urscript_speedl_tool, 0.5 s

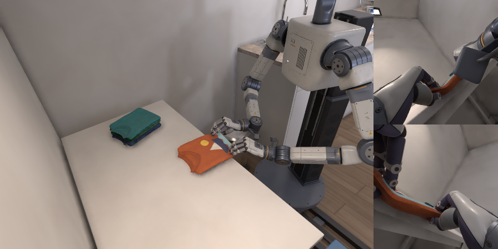R 83 763 935, -86 48 -15, -47 -88 -9, 4, tips 15 34 126, 22 52 126, 3 52 127, -13 47 122, -28 49 110. L 158 767 818, -86 48 18, 47 88 -9, 4, tips 16 -34 126, 21 -53 126, 4 -53 126, -13 -49 123, -28 -49 109. Base. Camera 1567, -5 59 80, 100 8 0

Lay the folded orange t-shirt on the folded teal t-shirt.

speedl(in_tool([0.007, 0.024, 0.012, 0.39, 0.02, 0.00]), a=5) # right
rq_move(255) # right
set_thumb([0.000, 0.000, 0.000]) # right
set_index([0.000, 0.000, 0.000]) # right
set_middle([0.000, 0.000, 0.000]) # right
set_ring([0.000, 0.000, 0.000]) # right
set_little([0.000, 0.000, 0.000]) # right
speedl(in_tool([-0.012, -0.025, 0.008, -0.39, -0.02, 0.00]), a=5) # left
rq_move(255) # left
set_thumb([0.000, 0.000, 0.000]) # left
set_index([0.000, 0.000, 0.000]) # left
set_middle([0.000, 0.000, 0.000]) # left
set_ring([0.000, 0.000, 0.000]) # left
set_little([0.000, 0.000, 0.000]) # left
set_base([0.000, 0.000, 0.000])
